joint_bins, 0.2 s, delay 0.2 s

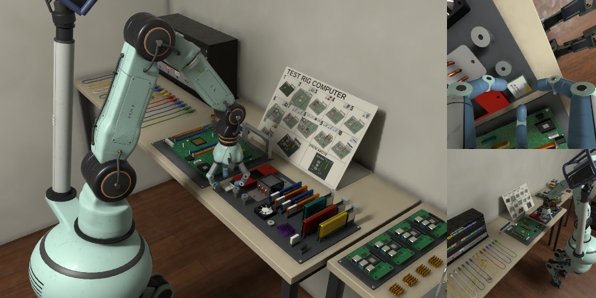R joints 5 6 127 1 37 -125, 333 -29 30, -4 0 -100, -49 87 2, 51, tips 0 -34 135, 29 17 135, -29 17 135. Torso joints 156. Base. Camera -385 -991 891, 50 69 -52, 81 -59 0

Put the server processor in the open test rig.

128 131 129 128 124 130 93 128 128 128 128 128 128 128 128 128 128 128 128 128
